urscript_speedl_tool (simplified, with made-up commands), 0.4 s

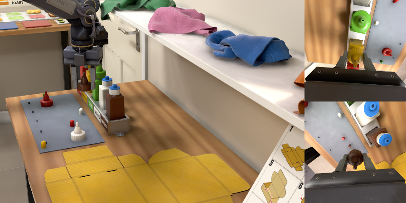R -212 510 1402, 0 100 1, 99 0 -12, 44. L -218 524 1674, 0 100 0, -91 1 -42, 43. Base. Camera 678, 0 37 93, 100 0 0

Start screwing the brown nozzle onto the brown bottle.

right: speedl(in_tool([0.068, 0.179, -0.031, 0.00, -0.02, -1.08]), a=5)
right: rq_move(176)
left: speedl(in_tool([-0.002, -0.001, 0.004, -0.01, 0.00, 2.21]), a=5)
left: rq_move(177)
set_base([0.000, 0.000, 0.000])
